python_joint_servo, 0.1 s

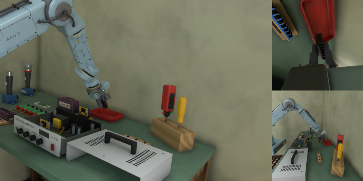R joints 11 48 24 93 -72 22 -36, 720 40 84, 53 0 -85, 85 0 53, 15. Torso joints 480. Base. Camera -45 -663 352, 82 55 -18, 57 -82 10
arm.servo_j([0.193, 0.841, 0.412, 1.624, -1.250, 0.386, -0.621])
arm.gripper.move(0.015)
torso.move(0.480)
base.move(0.000, 0.000, 0.000)

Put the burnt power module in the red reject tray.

arm.servo_j([0.083, 0.925, 0.291, 1.490, -1.355, 0.295, -0.440])
arm.gripper.move(0.000)
